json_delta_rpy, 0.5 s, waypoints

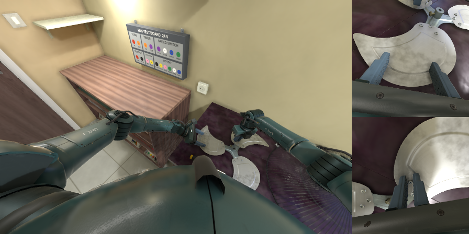R 541 -271 772, 0 0 -100, 32 -95 0, 11. L 504 -67 768, 12 -83 -55, -99 -14 0, 72. Base. Head 11 49. Camera 103 16 1395, 65 13 -75, 20 -98 0

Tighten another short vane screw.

{"right": {"position": {"x": -10.5, "y": -5.9, "z": -1.4}, "rotation": {"roll": 0.0, "pitch": 0.1, "yaw": 0.0}}, "left": {"position": {"x": -4.3, "y": 3.4, "z": -19.1}, "rotation": {"roll": 2.4, "pitch": 0.4, "yaw": -0.1}}, "base": {"forward": 0.0, "left": -0.1, "turn_left": 0.0}, "head": {"pan": 0.0, "tilt": -0.2}}
